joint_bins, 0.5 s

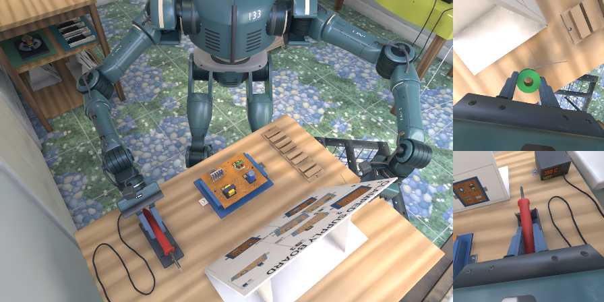R joints 62 41 -63 75 76 -42 -11, 674 -200 53, 63 44 -64, 58 -81 0, 19. L joints 89 51 -100 61 -70 79 87, 550 375 38, -2 -27 -96, -99 16 -3, 42. Torso joints 238. Base. Camera 1014 -29 852, -60 1 -80, 0 100 1

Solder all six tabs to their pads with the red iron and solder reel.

138 132 130 139 131 107 139 23 132 142 132 164 122 138 81 93 128 128 128 128
